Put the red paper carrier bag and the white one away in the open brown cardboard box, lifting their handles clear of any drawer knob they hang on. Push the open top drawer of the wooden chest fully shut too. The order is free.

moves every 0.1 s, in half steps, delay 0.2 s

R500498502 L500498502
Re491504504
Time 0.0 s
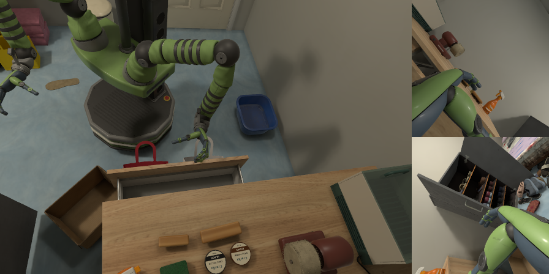C560 R352730395560503420422525442118t515472641i523610644m506610644e326639490 L521739361430487430430529565118t515527641i523390644m506390644e550666435

Re477510511
Re463514517
Re455518522
Re453522523
Re453524523
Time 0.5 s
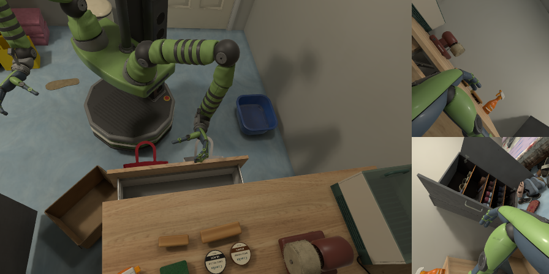C560 R352730395560503420422525442118t515472641i523610644m506610644e323640491 L521739361430487430430529565118t515527641i523390644m506390644e550666435

Re453524523
Re453526523
R508498502499498504500t500505502i500495500m500494500 L507496506506502493500t500495502i500506500m500506500
R525498500499494510500t500511502i500489500m500489500e486508505 L521496516519506484500t500490502i500511500m500511500
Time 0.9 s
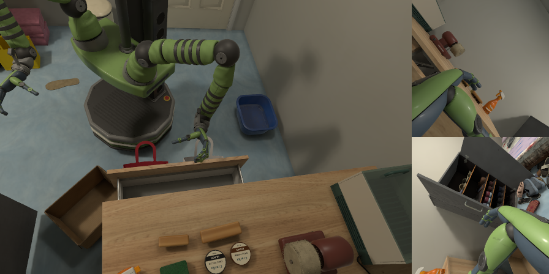C560 R352730395560503420422525442118t515472641i523610644m506610644e315644494 L521739361430487430430529565118t515527641i523390644m506390644e550666435

R544496499501492519500t500512502i500488500m500488500 L535492523531510475500t500489501i500512500m500512500
R558496498502488525500t500508503i500488500m500488500 L544490530537510468500t500492503i500512500m500512500
R569494497501486527500t500510500i500488500m500488500 L545486532539510467500t500489500i500512500m500512500
R573494496501486529500t500508499i500488500m500488500 L545486532542506465500t500486501i500512500m500512500
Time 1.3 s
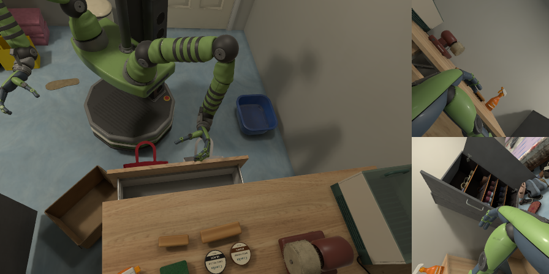C560 R355730395562506422422521441102t515483643i523600644m506600644e312646496 L523739362427497431434528569102t515518643i523401644m506400644e547660436

R576494495502486532500t500504498i500488500m500488500 L544484532542504463500i500512500m500512500
R576494495502486532500t500505500i500488500m500488500 L542482531542502463500t500496500i500512500m500512500
R576496495502486532500t500508499i500488500m500488500 L542482531540502463500i500512500m500512500
R575496496502486532500t500509500i500495500m500495500 L540482531540500463500t500496498i500505500m500505500
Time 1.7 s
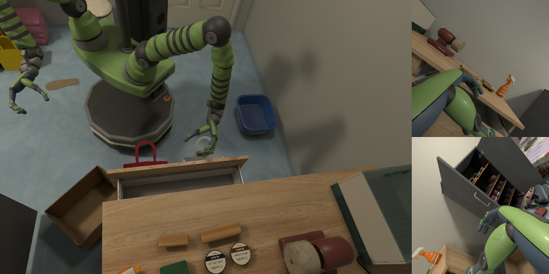C560 R367730394566517426425510435079t515490646i523584644m506584644e318643492 L530739367426526437442523578074t515506647i523416644m506416644e535645440

R577496497502486532500t500507501i500495500m500495500 L539482533540498463500t500495500i500504500m500505500
R578494495502486532500t500510501 L537482532540496463500t500490501
R578494495502486532500t500511501i500498500 L537480532542494463500t500496501i500501500m500501500
R578494495502486532500t500503500i500496499m500498499 L537480532542494463500t500489502i499508498m500504499
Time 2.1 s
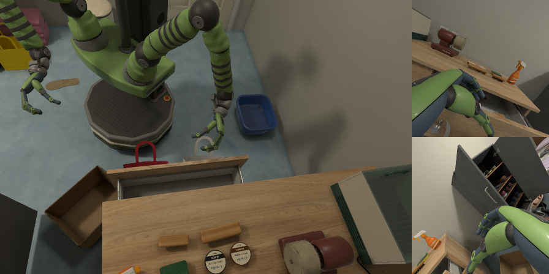C560 R379731393567529432429498429060t515499645i523573644m506574644e325640489 L537738372434553447446516583060t515501645i523427644m506426644e522633443

R578494495502484532500t500514502i499489497m500494498 L537480532541492461500t500498500i500501500m501500500
R578494495503484530500t500502500i500499500m500499500 L539482535541490461500t500496500m500499500
R578494495503486530500i500505501m500502501 L541482535538488462500t500492501i500503500m500502500
R577496497503486530500t500496499m500504501 L541484535538486462500t500498500i500499500m500499500
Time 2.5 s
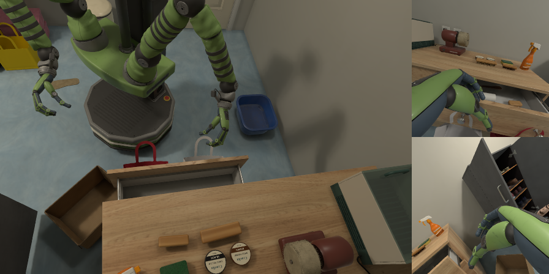C560 R392731393566542438436487424043t515510646i523566643m506569643e334636487 L544737378449576460446508584045t515491647i523432643m506430643e508625446

R578496495502486532500 L543484536537486462500i500498500m500499500
R580496496502486532500 L542484538537484462500e434480510
R580494496500486531500 L543484540535482461500e437484505
R580494496500486531500 L545486540535480459500e447488507
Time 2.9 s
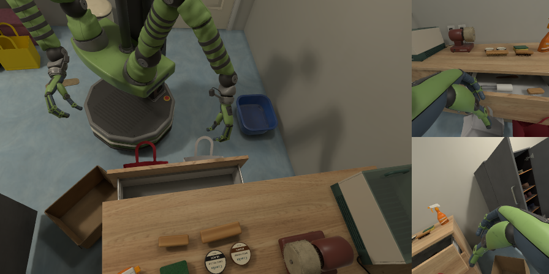C560 R404731392563554444446478419046t515511646i523571643m506571644e343634485 L552736384468591475441502581044t515489646i523430644m506429643e496620449

R579496497502484532500 L547488543533480459500e456490510
R580494496502486532500 L549486543531480458500
R582494496502486532500 L553486544529478458500
R580494496502486532500 L555488545526478455500
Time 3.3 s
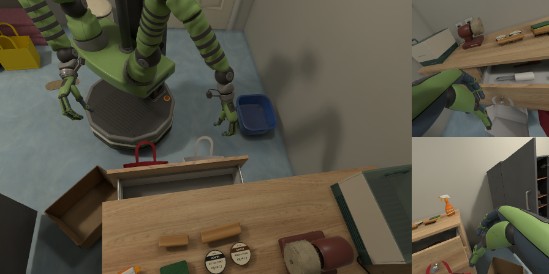C560 R416731391557565449457471415046t515510646i523571643m506572644e354631484 L560735391490599492433500575045t515489646i523429644m506428644e487618450

R580496496502486532500 L558490548524478455500
R582496496502486532500 L559490550522478454500
R582496496502486532500 L560492555520478454500
R582496496502486532500 L562492557517480451500
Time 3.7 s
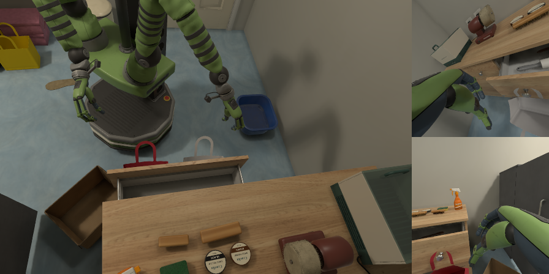C560 R429731390549575454469466411046t515510646i523571643m506572644e365629484 L570733399514599507425506566045t515489646i523429644m506428644e482617450

R580498496501486529500 L564492558511488457500
R577496497501486529500 L564490556502500468500
R571496497501486527500 L559490550496510483500
R558496498502490523500e574502517 L549492543493518494500
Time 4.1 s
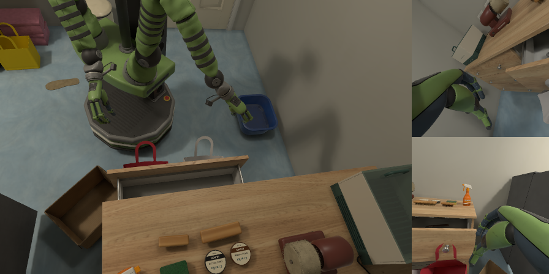C560 R441732389538583459483463409046t515510646i523571643m506572644e378628485 L582732408537591519422519559045t515489646i523429644m506428644e485618450

R548498500501492519500e562504516 L540492537493522502500
R541498500500492515500e554504514 L533494533492522506500
R537498499500492515500e549506510 L531496533494522509500
R535498499500494515500 L529496530494522509500
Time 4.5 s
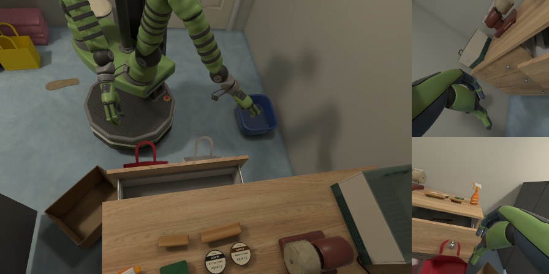C560 R451732389529588462494462408046t515510646i523571643m506572644e390629487 L591730415544589514428526564045t515489646i523429644m506428644e490618454

R537496499500494515500 L531496531494522509500
R537498499501494513500 L531496531492522508500
R537498499501494513500 L531496533492522508500
R538498497500492515500 L533496533491524510500
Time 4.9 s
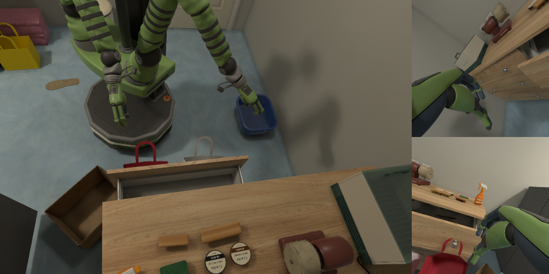C560 R457732388523590464500462407046t515510646i523571643m506572644e397629489 L596730418542591505435526571045t515489646i523429644m506428644e495618460

R544498497500492516500 L538496537491526510500
R548498498501492519500e562518516 L541498541491530512500
R552498499501492519500 L542496544490532514500
R550498498501492519500 L544494546490534516500e570552355
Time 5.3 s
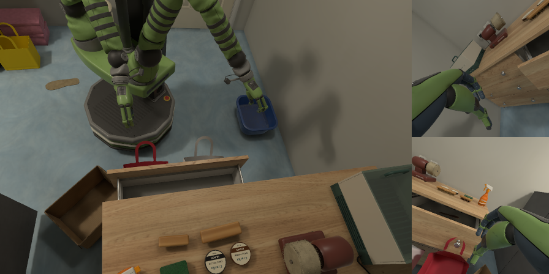C560 R462732388517592465507463407046t515510646i523571643m506572644e405631491 L602729423537593495443527578045t515489646i523429644m506428644e501620464

R548498498499490518500 L544492546490536516500e590576341
R535498499 L550494548489538518500e618604355
R521498499500496508500 L555498551487542519500
L561498553485542519500
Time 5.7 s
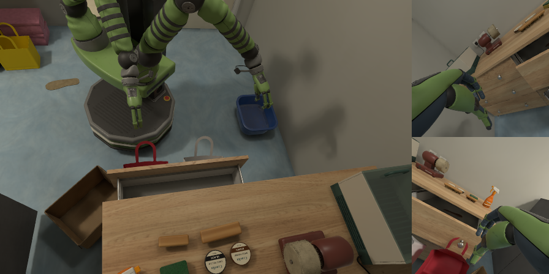C560 R470732388509594466515465407046t515510646i523571644m506572644e415634494 L609728428529594483456529585045t515489646i523429644m506428644e510626446

L564498556483544518500
L554498549485538517500
L532498535
L514498518493512504500
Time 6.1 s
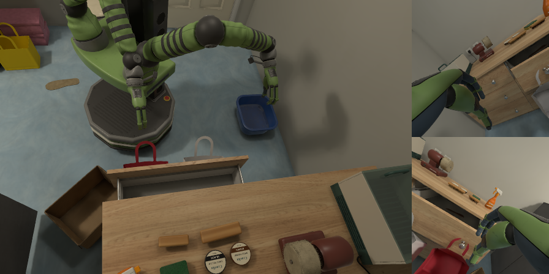C560 R473732387506594466518466408046t515510646i523571643m506572644e417635495 L618727435514595472473531591045t515489646i523429644m506428644e532645432

R496500501
hold
hold
hold
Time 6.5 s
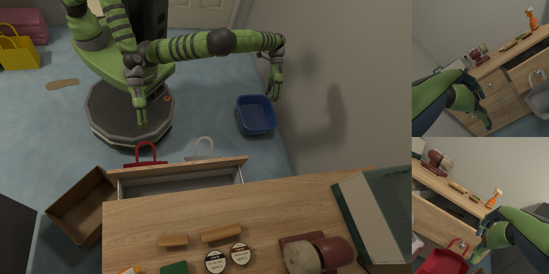C560 R473732387506594466518466408046t515510646i523571644m506572644e417635495 L621727439506594467482534592045t515489646i523429644m506428644e542654435

hold
hold
R498498501 L498496500
R496498501 L496496499
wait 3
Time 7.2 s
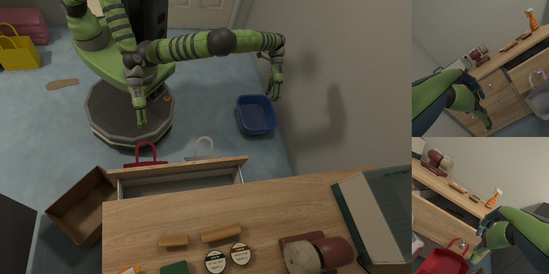C560 R473732387506594466518466408046t515510646i523571644m506572644e417635495 L621727439507594466482534592045t515489646i523429644m506428644e542654435

hold
R498502501 L498500501
R500508502e502510499 L498506501e502512499
R500518502e502520499 L500516502e502522499
R500530502e502534500 L500530500e502536499
R498542500e500546500 L498540500e500546500
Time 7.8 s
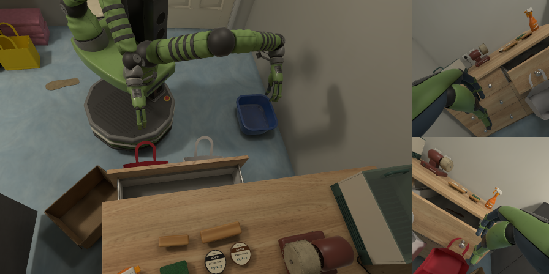C560 R473732387506594466518466408046t515510646i523571643m506572644e417635495 L621728439507594466482534592045t515489646i523429644m506428644e542654435

R498554500e502556499 L498552500e502556500
R498564500e503562497 L498562501e502562499
R498568501e505562495 L498566501e505566497
R498564501e503560497 L498564501e504562499
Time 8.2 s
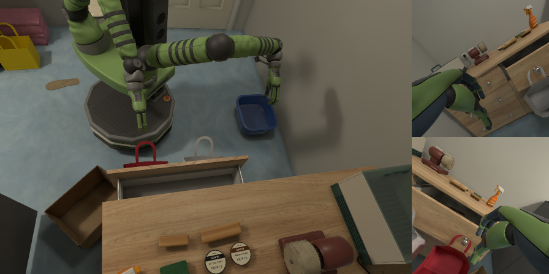C560 R473740387506594466518466408046t515510646i523571643m506572644e417641495 L621735439507594466482534592045t515489646i523429644m506428644e542660435

R498558501e502558499 L498558500e502560499
R498556501e502558499 L498556500e502558500
R498556501e502558499 L500556500e502560499
R498556501e500558498 L500554502e502558499
